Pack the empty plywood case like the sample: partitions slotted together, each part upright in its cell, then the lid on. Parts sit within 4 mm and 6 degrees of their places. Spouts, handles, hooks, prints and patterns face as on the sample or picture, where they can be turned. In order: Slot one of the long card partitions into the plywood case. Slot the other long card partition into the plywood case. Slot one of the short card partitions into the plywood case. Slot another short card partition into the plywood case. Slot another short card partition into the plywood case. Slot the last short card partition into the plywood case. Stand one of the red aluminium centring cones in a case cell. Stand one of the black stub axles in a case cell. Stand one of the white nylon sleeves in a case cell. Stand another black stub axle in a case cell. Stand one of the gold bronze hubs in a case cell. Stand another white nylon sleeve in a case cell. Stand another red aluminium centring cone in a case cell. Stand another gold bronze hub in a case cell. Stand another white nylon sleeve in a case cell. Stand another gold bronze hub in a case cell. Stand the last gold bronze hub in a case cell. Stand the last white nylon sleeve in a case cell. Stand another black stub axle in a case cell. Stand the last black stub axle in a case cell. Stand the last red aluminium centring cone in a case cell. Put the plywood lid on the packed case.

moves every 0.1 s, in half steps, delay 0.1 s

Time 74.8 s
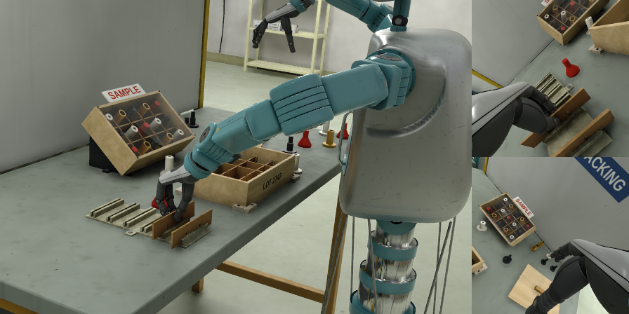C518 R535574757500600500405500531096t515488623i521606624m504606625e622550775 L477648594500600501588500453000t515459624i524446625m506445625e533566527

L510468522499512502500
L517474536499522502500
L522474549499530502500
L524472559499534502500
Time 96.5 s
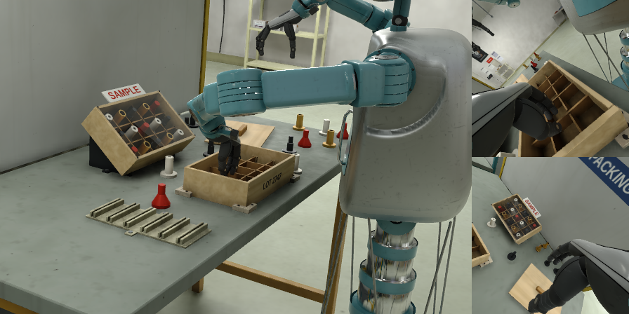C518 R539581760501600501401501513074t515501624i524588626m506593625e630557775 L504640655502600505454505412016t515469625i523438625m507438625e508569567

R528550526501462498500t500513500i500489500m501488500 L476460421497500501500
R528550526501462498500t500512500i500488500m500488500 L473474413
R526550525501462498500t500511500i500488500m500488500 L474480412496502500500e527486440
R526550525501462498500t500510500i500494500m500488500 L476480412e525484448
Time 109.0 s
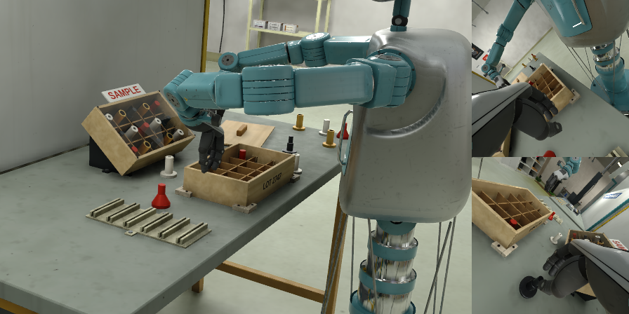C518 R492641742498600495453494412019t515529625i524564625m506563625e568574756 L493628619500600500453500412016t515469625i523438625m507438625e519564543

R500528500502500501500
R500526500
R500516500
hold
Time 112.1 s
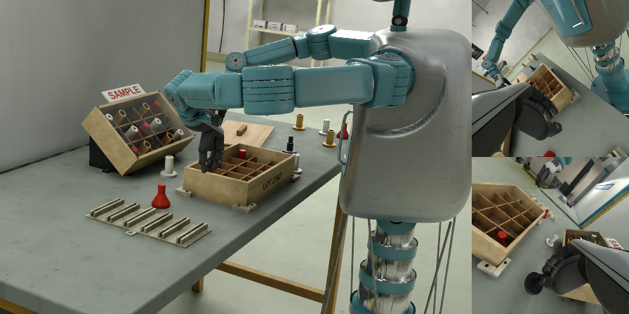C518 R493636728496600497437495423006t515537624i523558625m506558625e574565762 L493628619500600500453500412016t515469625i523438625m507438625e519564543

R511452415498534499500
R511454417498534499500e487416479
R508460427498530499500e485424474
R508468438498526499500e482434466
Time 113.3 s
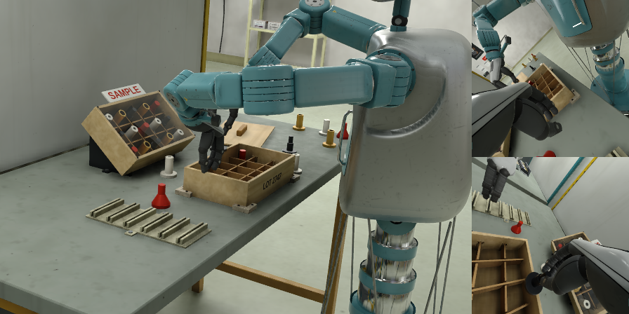C518 R499624680495600499402495481006t515537624i523558625m506558625e558547744 L493628619500600500453500412016t515469625i523438625m507438625e519564543

R511502415500536500500e449510418
R511502417500536500500e454502407
R510500419500534500500
R509500425500530500500
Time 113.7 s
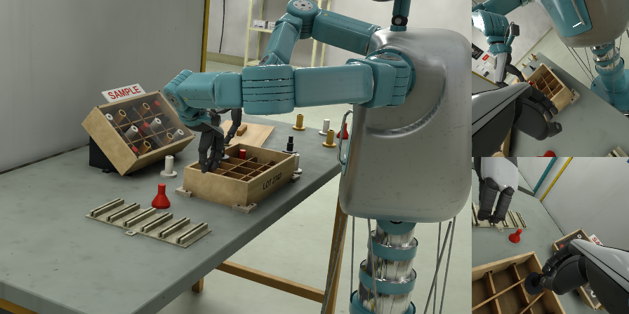C518 R501624661495600500400495507006t515537624i523558625m506558625e548549725 L493627619500600500453500412016t515469625i523438625m507438625e519564543

R509502441500524500500
R505500460499518502500
R502500475499510502500e492518474
R502500490500504500500e496512489
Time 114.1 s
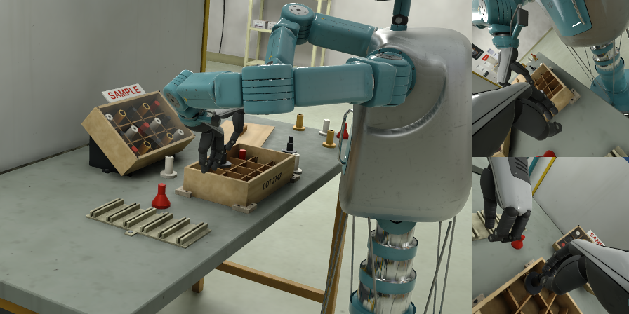C518 R502624652495600501402495521006t515537624i523558625m506558625e545553713 L493628619500600500453500412016t515469625i523438625m507438625e519564543

hold
hold
R500498500
R498504499501500498500
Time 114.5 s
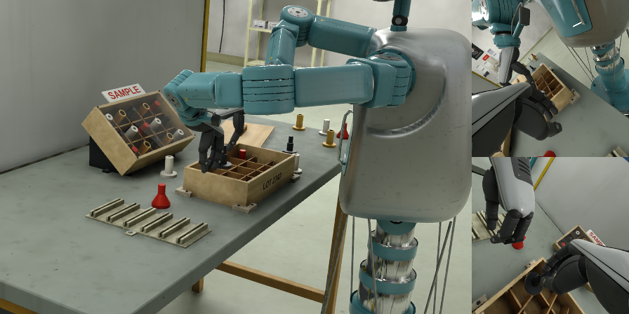C518 R502624651495600501403495522006t515537624i523558625m506558625e545553713 L493628619500600500453500412016t515469625i523438625m507438625e519564543

R498516499503500497500e496528498
R500532500503500497500e495554502
R500548500e497572503
R499558502e500578504
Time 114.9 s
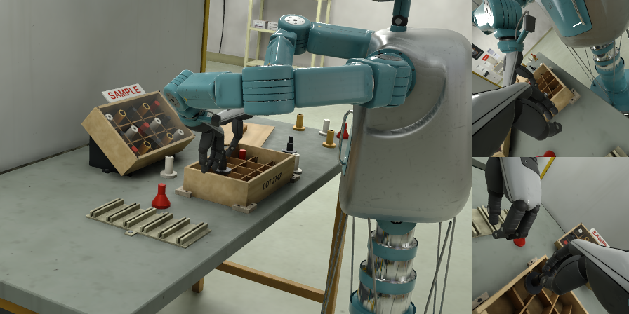C518 R502631651497600503402496522006t515537624i523558625m506558625e544563713 L493628619500600500453500412016t515469625i523438625m507438625e519564543

R500558500e505572504
R500552500e506560501
R500538500t501514495m500493496e506544501
R502526501e504534500
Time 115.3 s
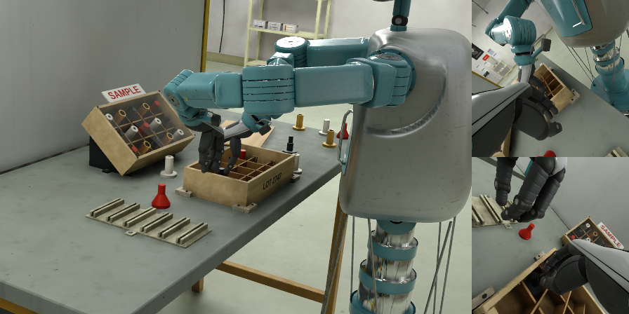C518 R502642651497600503402496522006t515537624i523558625m506558625e545576714 L493628619500600500453500412016t515469625i523438625m507438625e519564543

R500516500e504526500
R500510500e504518500
hold
hold
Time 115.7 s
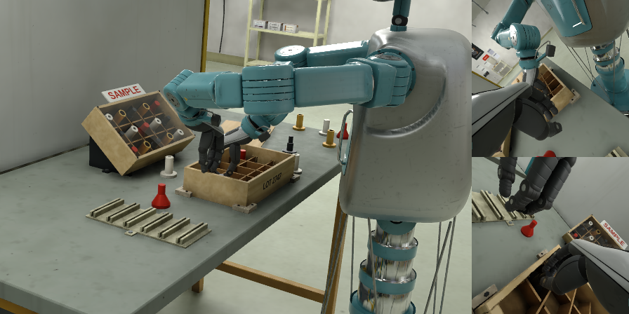C518 R502645652496600503403496522006t515537624i523558625m507559624e546580714 L493628619500600500453500412016t515469625i523438625m507438625e519564543

hold
Rt501511496i499494498m499494497
R500502500t500504499i500498499m500498499e502514501
Rt500499500i500501500m500501500
R500502500t500499500i500501500
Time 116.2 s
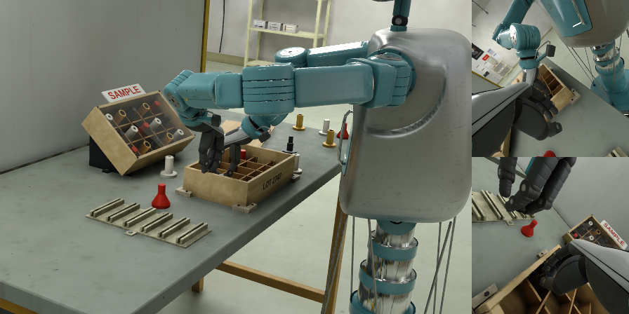C518 R502645652497600503403496522008t515536624i524558625m506559624e546582714 L493628619500600500453500412016t515469625i523438625m507438625e519564543

Rt500498500i500502500m500502500
hold
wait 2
R500488500
R500474500t500499500i500501500
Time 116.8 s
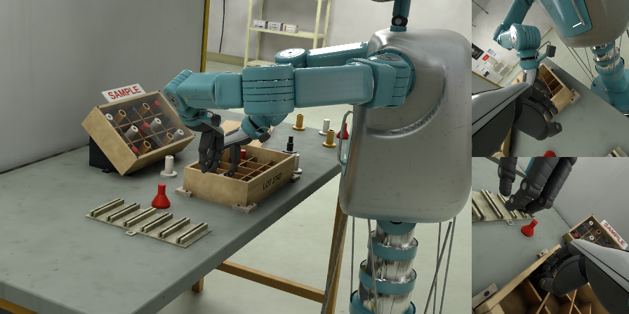C518 R502645652497600503402496522012t515534624i524560625m506561624e546581715 L493628619500600500453500412016t515469625i523438625m507438625e519564543

R500458500
R500452500
R500458500
R500470500t500499500m500500501
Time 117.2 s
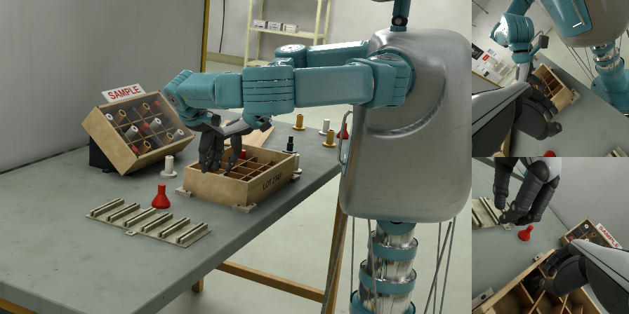C518 R502636651496600503402496522013t515533624i524561625m506561624e545577716 L493628619500600500453500412016t515469625i523438625m507438625e519564543

R500484500
hold
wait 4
R500502500
hold
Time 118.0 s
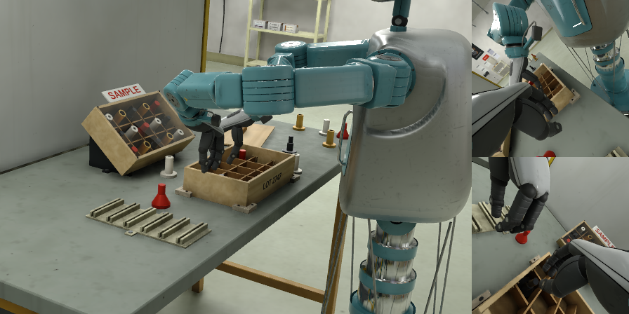C518 R502633652497600503402496522014t515532624i524561625m506561625e545576716 L493628619500600500453500412016t515469625i523438625m507438625e519564543

hold
hold
B499499496
B499495484
B500491467
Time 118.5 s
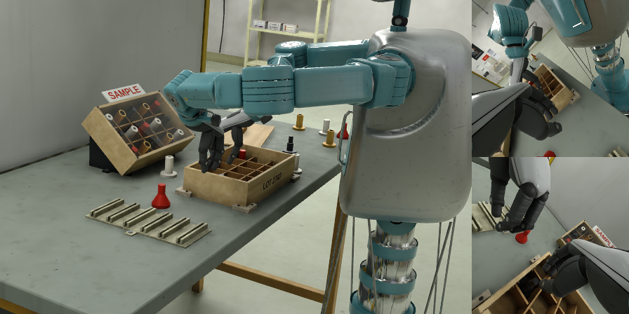C518 R502633653497600503403496523014t515532624i524561625m506561625e547576718 L493628620500600500452500412016t515469625i523438625m507438625e517564546

B500487452
B499484442
B499482437
B499482437
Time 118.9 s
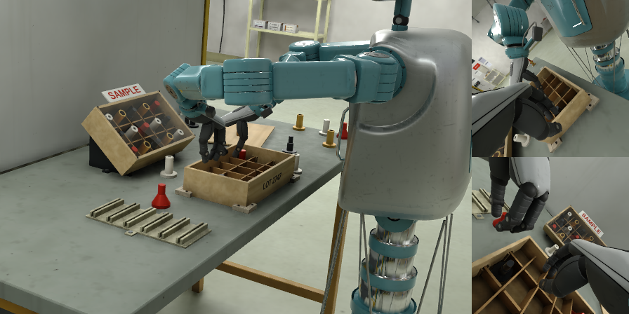C518 R508633676497600503407496538014t515532624i524561625m506561625e564576735 L494628645500600500439500421016t515469625i523438625m507438625e506564570

B499484442
B499487452
B499491466
B500495483
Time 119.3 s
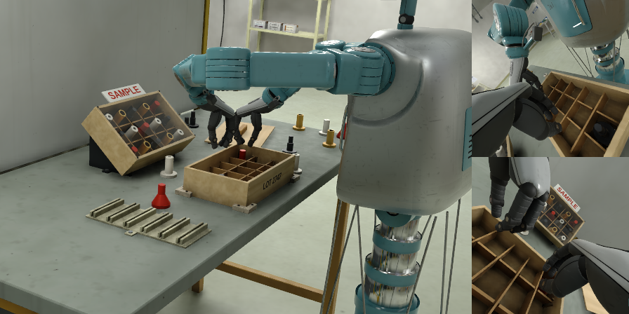C518 R519633700498600504415496553014t515532624i524561625m506561625e582576747 L500628672500600500427500432016t515469625i523438625m507438625e499564593

hold
hold
hold
hold
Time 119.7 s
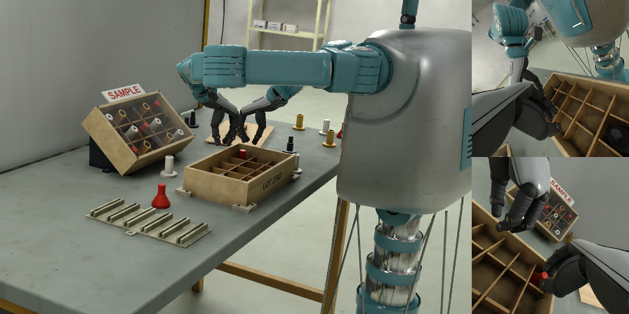C518 R520633702498600504416496554014t515532624i524561625m506561625e583576747 L500628674500600500426500433016t515469625i523438625m507438625e499564594

hold
hold
Rt500499500i500501500m500501500
R505500502500494500500t500494500i500507500m500507500
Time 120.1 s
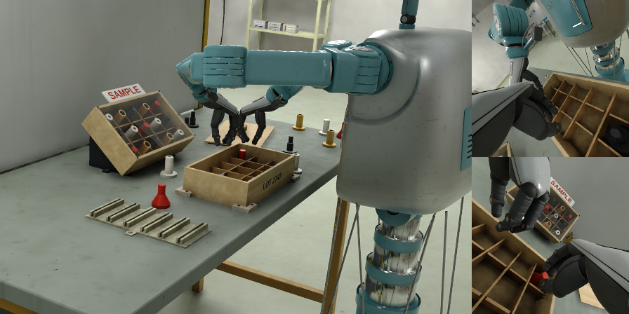C518 R520633702498600504416496554014t515532624i524561625m506561625e583576747 L501628674500600500426500433016t515469625i523438625m507438625e499564594

R513500506498488499500t500493500
R520500509499482497500
R527502512499476497500m500502500
R533502515499470497500
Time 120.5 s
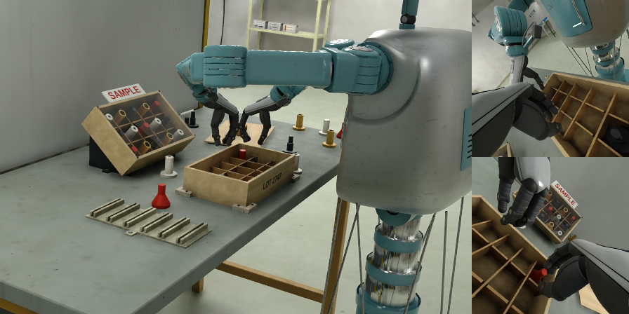C518 R524633704499600503410497542028t515525624i524568625m507568625e587576753 L501628674500600500426500433016t515469625i523438625m507438625e499564594

R537502516499466497500
R537502514498466495500
R537500514498466495500e540484544
R537500516498466495500e542482543
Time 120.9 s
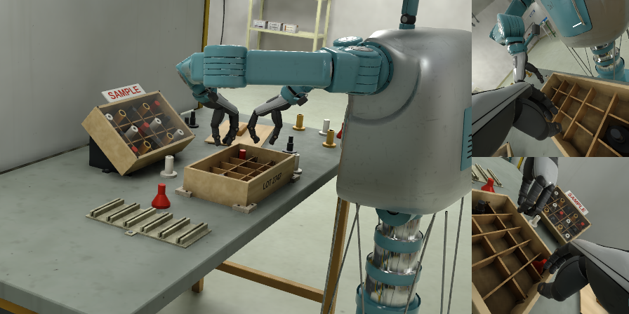C518 R533634707501600502402500518028t515525624i524568625m507568625e595574763 L501628674500600500426500433016t515469625i523438625m507438625e499564594

R537502516497466497500e544486539
R537502516497466497500
R537502516500466496500
R537502514500466496500
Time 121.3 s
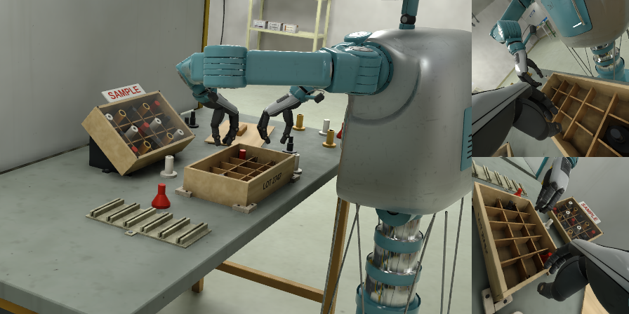C518 R541634710503600501400503492028t515525624i524568625m507568625e605571771 L501628674500600500426500433016t515469625i523438625m507438625e499564594

R537504514500466496500
R537508516500466496500
R535512515500466496500
R535514515502466496500
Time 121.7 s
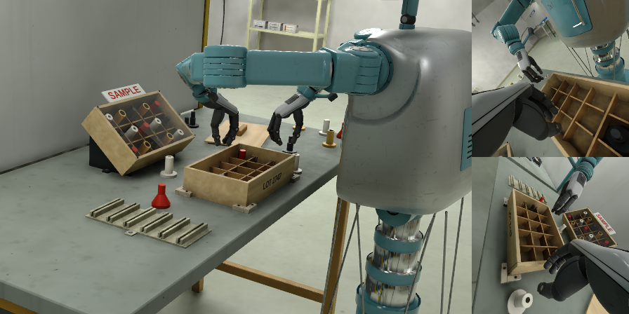C518 R549636713505600502406506467028t515525624i524568625m507568625e614568776 L501628674500600500426500433016t515469625i523438625m507438625e499564594

R534514513502468496500
R528514510500474496500e516484507
R518512508502482496500
R511512505501490498500
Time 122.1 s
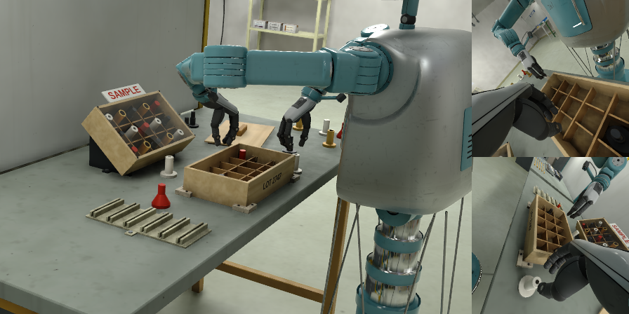C518 R555639716507600505414508449028t515525624i524568625m507568625e618565778 L501628674500600500426500433016t515469625i523438625m507438625e499564594

R505512502501494498500
R504510502
R500504500500500500500
R500500500
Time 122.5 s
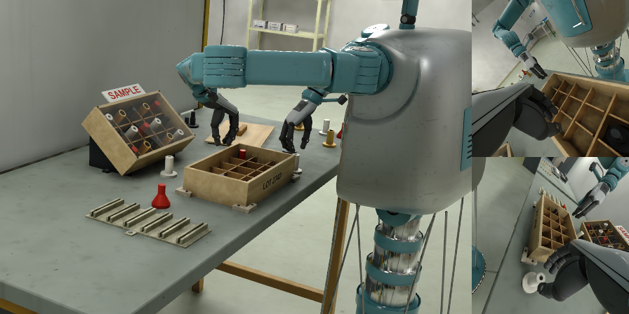C518 R556640716507600505416509447028t515525624i524568625m507568625e618566778 L501628674500600500426500433016t515469625i523438625m507438625e499564594

hold
R500502500
R500514500
R500524500
R500528500
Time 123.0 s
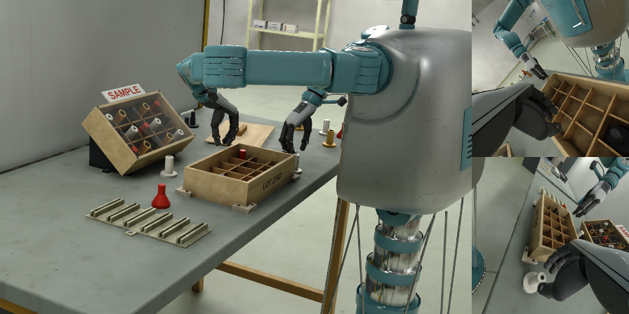C518 R556643716507600505416509447028t515525624i524568625m507568625e618568778 L501628674500600500426500433016t515469625i523438625m507438625e499564594

R500526500
R500516500
R500506500
hold
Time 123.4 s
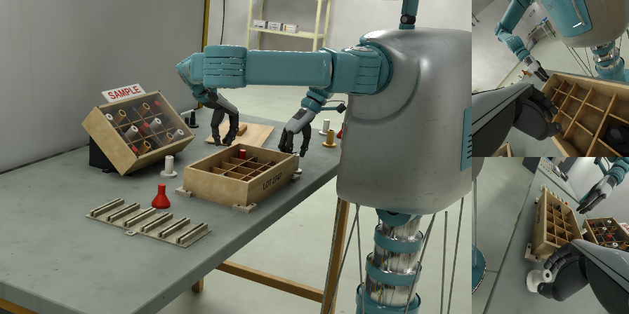C518 R556647716507600505416509447028t515525624i524568625m507568625e618571778 L501628674500600500426500433016t515469625i523438625m507438625e499564594

Rt500503500i500498500m500497500
Rt500505500i500496500m500495500
Ri500496500m500495500
Rt500504500i500496500m500494500
Rt500504500i500496500m500495500
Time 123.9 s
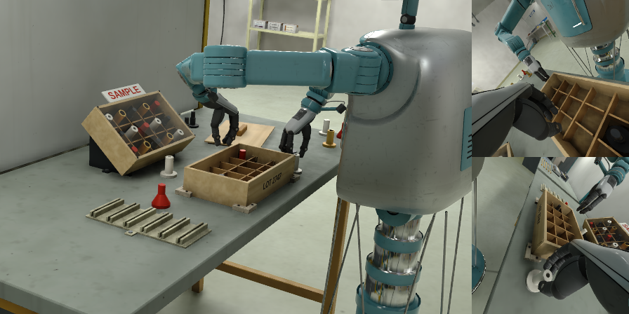C518 R556647716507600505416509447019t515529624i524564625m507564626e618571778 L501628674500600500426500433016t515469625i523438625m507438625e499564594

Rt500499500i500496500m500499499
Ri500495500m500500499
Rt501504499i499500500m500497499
Rt501510498i499499499m500495499
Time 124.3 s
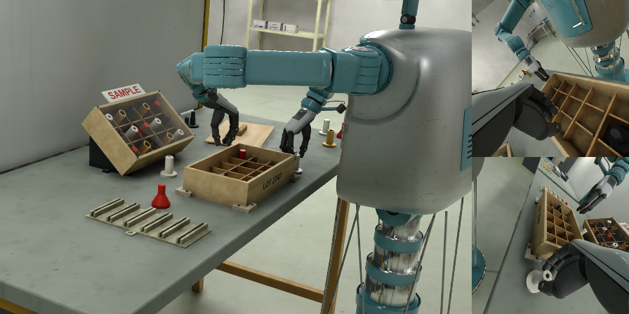C518 R556647716507600505416509447018t515528624i524561626m507562625e618571778 L501628674500600500426500433016t515469625i523438625m507438625e499564594

Rt501507498i499501499m500497499
Rt501506499i500499499m500497499
Rt500506499i500497499
hold
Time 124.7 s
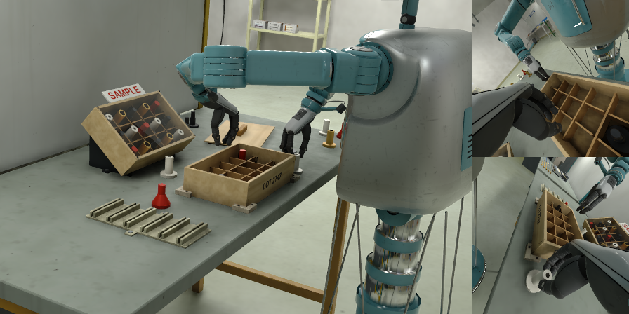C518 R556647716507600505416509447016t516531624i524563625m507561625e618571778 L501628674500600500426500433016t515469625i523438625m507438625e499564594

Rm499496499
hold
hold
Rt500507498
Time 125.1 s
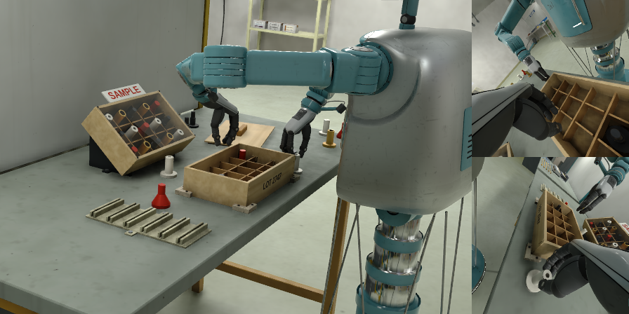C518 R556647716507600505416509447016t515530624i524562625m506560625e618571778 L501628674500600500426500433016t515469625i523438625m507438625e499564594

hold
R497500501
Rt499507498
Rm500496498
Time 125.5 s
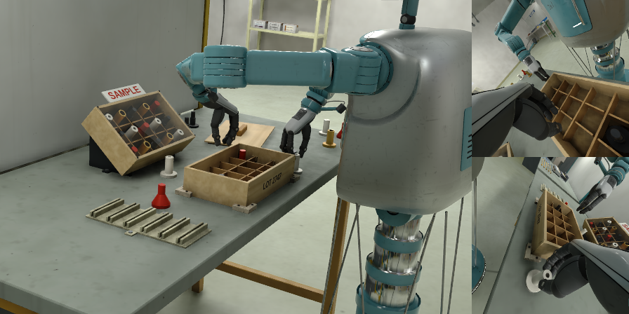C518 R556647716507600505416509447015t515531624i524562625m506560625e618571778 L501628674500600500426500433016t515469625i523438625m507438625e499564594

hold
hold
R501492498
R501484498t500508498
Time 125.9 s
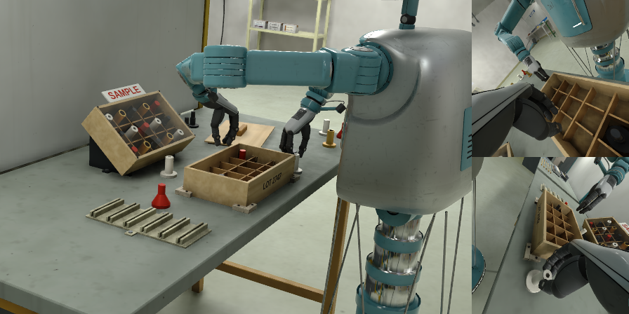C518 R556647716507600505416509447015t515531624i524562625m506560625e618570778 L501628674500600500426500433016t515469625i523438625m507438625e499564594

R495468496500502500500i499497499
R492454492500506500500
R488436484500508500500e488460497
R486422478498510499500e484452493
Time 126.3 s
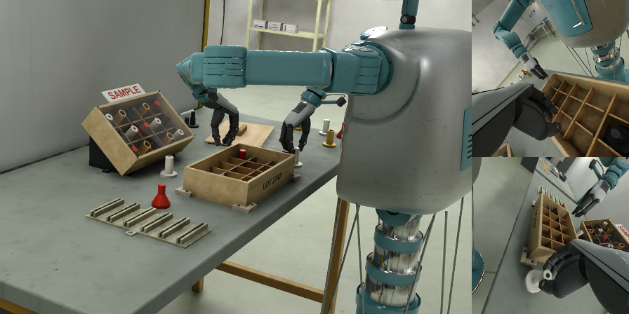C518 R555639715507600505414509450015t515531624i523562625m506560625e616565777 L501628674500600500426500433016t515469625i523438625m507438625e499564594

R484430477500510500500e479458488
R484448477500508500500e479470488
R480470471500512500500e467484481
R473486462500518500500
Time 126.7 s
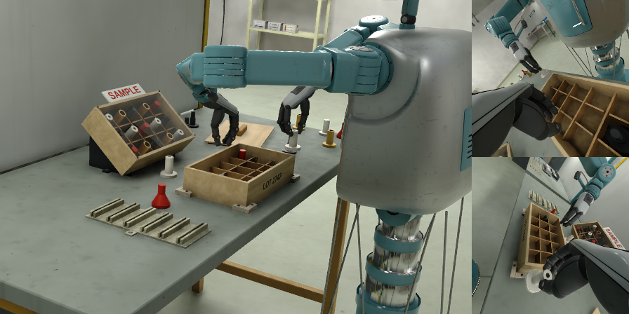C518 R551625710508600504411509456015t515531624i523562625m506560625e611558775 L501628674500600500426500433016t515469625i523438625m507438625e499564594

R465496451500524500500
R461500445500526500500
R468502455500520500500
R478504471499514502500
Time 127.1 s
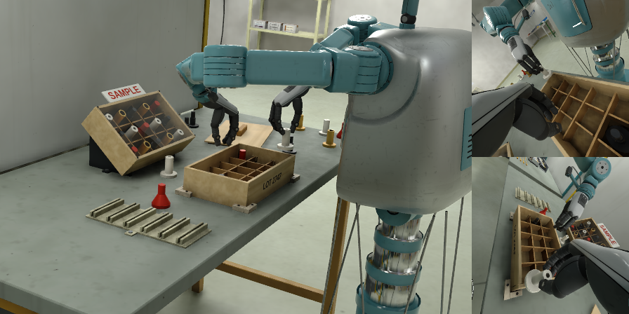C518 R543624699509600502405509472015t515531624i523562625m506560625e598559766 L501628674500600500426500433016t515469625i523438625m507438625e499564594

R489504484
hold
R500500500500500500500t499508498m500495498
hold
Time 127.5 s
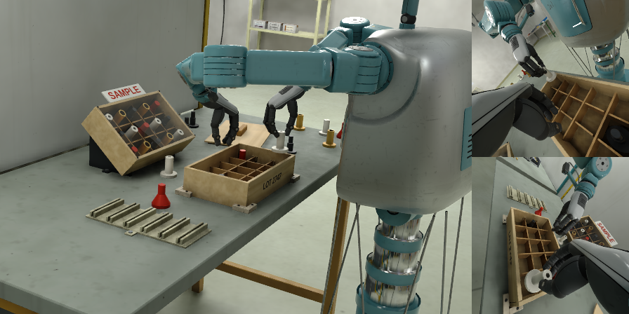C518 R541625696508600502403508476015t515531624i523562625m506560625e596560765 L501628674500600500426500433016t515469625i523438625m507438625e499564594

hold
R500508500502496501500
R500520500503492503500
R500530500503492503500e498512499
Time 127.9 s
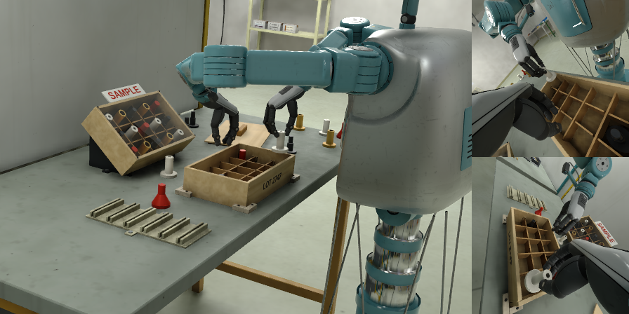C518 R541626696508600503404508474015t514531624i523562625m506560625e596562765 L501628674500600500426500433016t515469625i523438625m507438625e499564594

R502540501502494501500
R500554500
R500564500
R500554500
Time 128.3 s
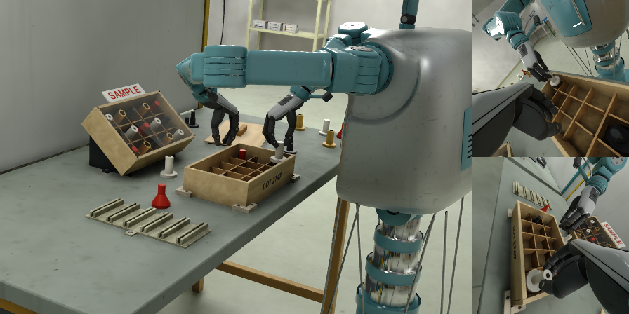C518 R541636696507600504405508471015t514531624i523562625m506560625e596568764 L501628674500600500426500433016t515469625i523438625m507438625e499564594

R500542500
R500528500
R500516500
R500508500
